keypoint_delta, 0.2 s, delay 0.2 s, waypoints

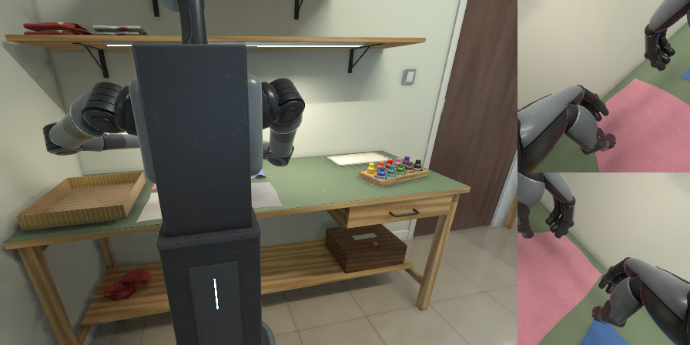R -263 395 1239, -2 100 6, -40 -7 92, 36, tips 17 21 123, 26 73 124, 6 73 124, -15 73 121. L -440 394 1211, 2 100 8, 6 8 -100, 36, tips 17 -21 124, 26 -73 125, 6 -73 125, -15 -73 121. Base. Camera 489, -1 36 93, 100 2 0

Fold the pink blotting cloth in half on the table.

R445540512506498488500502495t500500500i500500500m500499500r500500500 L443540512501498489499503489t500500500i500500500m500500500r500500500 B500500501
